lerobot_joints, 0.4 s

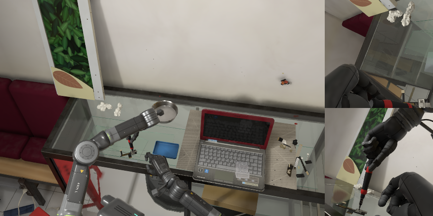R joints 46 31 -61 110 2 -22 72, 497 60 46, 38 72 -57, 62 26 74, 6, tips 17 32 106, 18 62 107, 7 44 75, -10 40 66, -21 39 60. L joints 112 5 -115 55 88 -110 95, 560 151 125, -27 16 -95, -48 -88 -1, 3, tips 16 -34 124, 16 -59 125, 6 -45 65, -10 -42 58, -22 -41 53. Torso joints 372. Camera -336 -265 1422, 64 18 -75, 21 -98 -5
{"right_j1.pos": 46.0, "right_j2.pos": 31.3, "right_j3.pos": -61.4, "right_j4.pos": 109.7, "right_j5.pos": 2.2, "right_j6.pos": -22.1, "right_j7.pos": 71.6, "right_grip.pos": 6, "right_thumb_x.pos": 17.3, "right_thumb_y.pos": 31.7, "right_thumb_z.pos": 106.4, "right_index_x.pos": 18.1, "right_index_y.pos": 62.1, "right_index_z.pos": 107.4, "right_middle_x.pos": 6.5, "right_middle_y.pos": 43.6, "right_middle_z.pos": 74.6, "right_ring_x.pos": -9.6, "right_ring_y.pos": 40.5, "right_ring_z.pos": 65.8, "right_little_x.pos": -21.5, "right_little_y.pos": 39.0, "right_little_z.pos": 59.6, "left_j1.pos": 112.5, "left_j2.pos": 5.0, "left_j3.pos": -115.3, "left_j4.pos": 55.1, "left_j5.pos": 87.7, "left_j6.pos": -109.5, "left_j7.pos": 94.9, "left_grip.pos": 3, "left_thumb_x.pos": 15.6, "left_thumb_y.pos": -33.8, "left_thumb_z.pos": 124.0, "left_index_x.pos": 15.7, "left_index_y.pos": -59.2, "left_index_z.pos": 125.1, "left_middle_x.pos": 6.2, "left_middle_y.pos": -44.6, "left_middle_z.pos": 64.8, "left_ring_x.pos": -10.4, "left_ring_y.pos": -42.0, "left_ring_z.pos": 57.7, "left_little_x.pos": -21.9, "left_little_y.pos": -41.3, "left_little_z.pos": 52.6, "t1.pos": 372.3}

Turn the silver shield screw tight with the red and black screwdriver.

{"right_j1.pos": 46.0, "right_j2.pos": 31.3, "right_j3.pos": -61.4, "right_j4.pos": 109.7, "right_j5.pos": 2.2, "right_j6.pos": -22.1, "right_j7.pos": 71.6, "right_grip.pos": 6, "right_thumb_x.pos": 17.3, "right_thumb_y.pos": 31.5, "right_thumb_z.pos": 106.4, "right_index_x.pos": 18.1, "right_index_y.pos": 62.2, "right_index_z.pos": 107.4, "right_middle_x.pos": 6.5, "right_middle_y.pos": 43.6, "right_middle_z.pos": 74.7, "right_ring_x.pos": -9.6, "right_ring_y.pos": 40.5, "right_ring_z.pos": 65.9, "right_little_x.pos": -20.8, "right_little_y.pos": 39.0, "right_little_z.pos": 58.8, "left_j1.pos": 112.6, "left_j2.pos": 5.1, "left_j3.pos": -115.2, "left_j4.pos": 55.3, "left_j5.pos": 87.7, "left_j6.pos": -109.6, "left_j7.pos": 94.9, "left_grip.pos": 0, "left_thumb_x.pos": 16.0, "left_thumb_y.pos": -44.7, "left_thumb_z.pos": 120.9, "left_index_x.pos": 17.2, "left_index_y.pos": -48.1, "left_index_z.pos": 121.6, "left_middle_x.pos": 6.2, "left_middle_y.pos": -44.6, "left_middle_z.pos": 62.7, "left_ring_x.pos": -10.4, "left_ring_y.pos": -43.3, "left_ring_z.pos": 55.8, "left_little_x.pos": -21.6, "left_little_y.pos": -41.4, "left_little_z.pos": 51.0, "t1.pos": 372.2}
